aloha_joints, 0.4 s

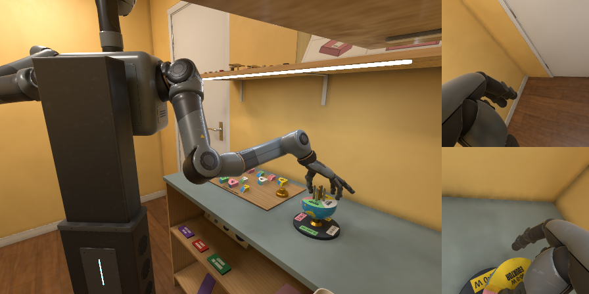R joints -34 12 48 109 8 -69 56, 102 -696 127, 9 1 -100, -15 -99 -2, 89, tips 19 20 123, 28 98 125, 6 153 101, -18 102 120. L joints -31 75 55 131 84 -82 23, 416 443 463, 0 -1 -100, -100 -1 0, 96, tips 17 13 122, 29 -106 123, 6 -107 125, -18 -107 121. Torso joints 806. Base. Camera -666 -384 495, 97 7 -25, 6 -100 -1
[-0.533, 1.303, 0.962, 2.293, 1.470, -1.437, 0.399, 1.00, 0.017, 0.013, 0.122, 0.029, -0.106, 0.123, 0.006, -0.107, 0.125, -0.018, -0.107, 0.121, -0.597, 0.205, 0.845, 1.903, 0.132, -1.210, 0.975, 0.93, 0.019, 0.020, 0.123, 0.028, 0.098, 0.125, 0.006, 0.153, 0.101, -0.018, 0.102, 0.120, 0.806, 0.000, 0.000, 0.000]

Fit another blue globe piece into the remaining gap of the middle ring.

[-0.533, 1.303, 0.962, 2.293, 1.470, -1.437, 0.399, 1.00, 0.017, 0.013, 0.122, 0.029, -0.106, 0.123, 0.006, -0.107, 0.125, -0.018, -0.107, 0.121, -0.598, 0.206, 0.847, 1.908, 0.134, -1.215, 0.974, 0.90, 0.017, 0.021, 0.124, 0.028, 0.096, 0.125, 0.006, 0.153, 0.101, -0.018, 0.098, 0.121, 0.806, 0.000, 0.000, 0.000]
